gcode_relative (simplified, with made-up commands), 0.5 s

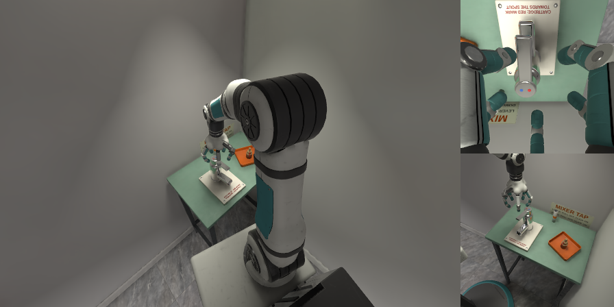R 517 -32 287, 0 0 -100, 60 80 0, 84, tips 0 -51 147, 48 -16 146, 29 40 146, -29 40 147, -48 -15 146. Base. Head -26 47. Camera 13 152 887, 61 -30 -74, -44 -90 0

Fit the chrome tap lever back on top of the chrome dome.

M2
